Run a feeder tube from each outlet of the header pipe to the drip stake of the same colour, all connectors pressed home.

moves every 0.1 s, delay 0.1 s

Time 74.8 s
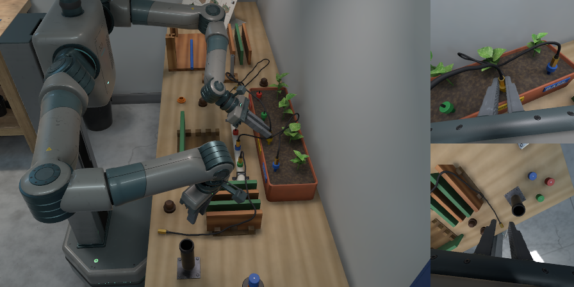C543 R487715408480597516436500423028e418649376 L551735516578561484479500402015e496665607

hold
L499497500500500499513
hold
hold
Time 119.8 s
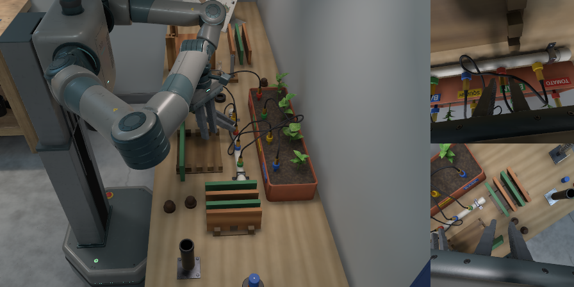C543 R496696470513598489436500423028e461634397 L517748543579561504495501600027e496659602

L475454501e501473498
Re500499500 L481447505500500501500e500463506
L487442510500500502500e499456517
L492440518500499504500e496449528
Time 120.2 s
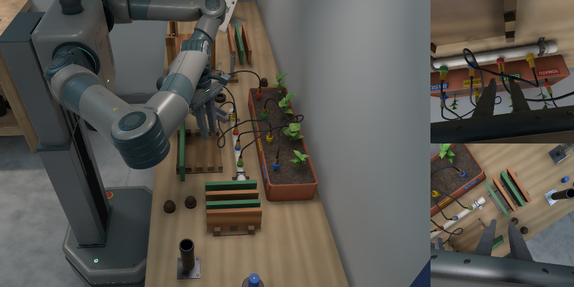C543 R496696470513598489436500423028e461633397 L510736542579561504495501600028e496652602

L494441525500499506500e492447539
L495442531500499507500e488444550
L496444534500500508500e482445556
L496447534500500508500e478446557
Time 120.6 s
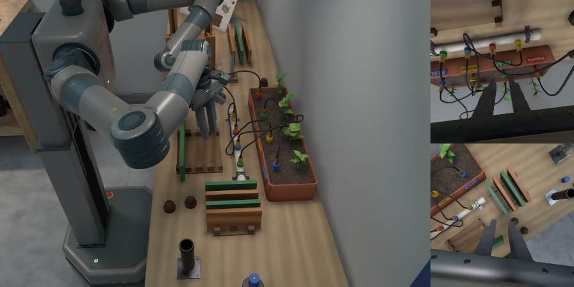C543 R496696470513598489436500423028e461633397 L508715550575566504494500600028e493631617

L496451532500500508500
L496459527500499507500
L497469521500499506500
L498481513
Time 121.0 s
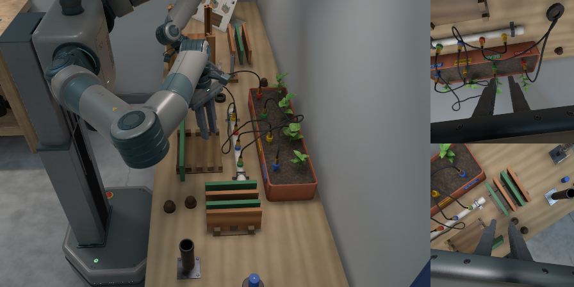C543 R496696470513598489436500423028e461633397 L507701559570572504494500600028e487619630

hold
hold
hold
hold
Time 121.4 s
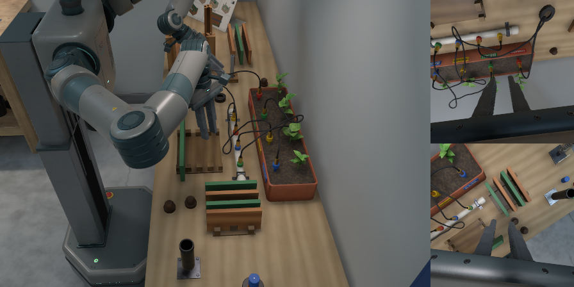C543 R496696470513598489436500423028e461633397 L507697562567574504494500600028e484616635

hold
L498499501
hold
hold
